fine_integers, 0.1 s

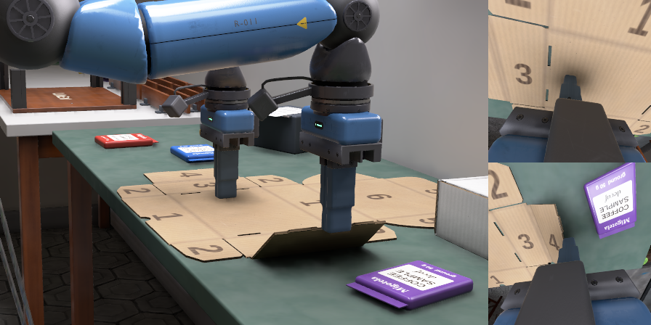R 440 -257 57, 1 -1 -100, 0 -100 1, 0. L 442 73 15, 0 0 -100, 0 -100 0, 0. Base. Camera 9 -995 300, 39 90 -21, 92 -39 2
44050,-25737,5747,31321,-50,121,0,44156,7279,1485,-31394,13,-78,0,0,0,0

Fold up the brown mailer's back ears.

44081,-27500,4319,31404,-32,44,22,43991,7248,659,-31425,0,27,36,-1,1,6
